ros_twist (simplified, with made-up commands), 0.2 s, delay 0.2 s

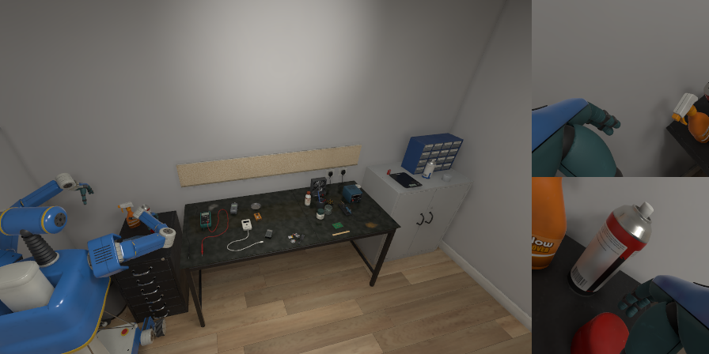R 652 -269 59, 0 0 -100, 94 -34 -1, 84, tips 15 -3 125, 21 96 126, 4 97 126. L 611 33 402, 0 0 -100, -100 0 0, 96, tips 15 12 123, 21 -106 124, 4 -106 125. Base. Camera -873 -755 1328, 82 -22 -53, -26 -97 0

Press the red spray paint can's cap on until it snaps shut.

right_twist: {linear: {x: 0.002, y: -0.003, z: -0.027}, angular: {x: 0.00, y: 0.00, z: 0.00}}
right_gripper: {position: 0.084}
right_thumb: {thumb_x: 0.000, thumb_y: 0.000, thumb_z: 0.000}
right_index: {index_x: 0.000, index_y: 0.000, index_z: 0.000}
right_middle: {middle_x: 0.000, middle_y: 0.000, middle_z: 0.000}
left_twist: {linear: {x: 0.000, y: 0.000, z: 0.000}, angular: {x: 0.00, y: 0.00, z: 0.00}}
left_gripper: {position: 0.096}
left_thumb: {thumb_x: 0.000, thumb_y: 0.000, thumb_z: 0.000}
left_index: {index_x: 0.000, index_y: 0.000, index_z: 0.000}
left_middle: {middle_x: 0.000, middle_y: 0.000, middle_z: 0.000}
cmd_vel: {linear: {x: 0.000, y: 0.000}, angular: {z: 0.00}}
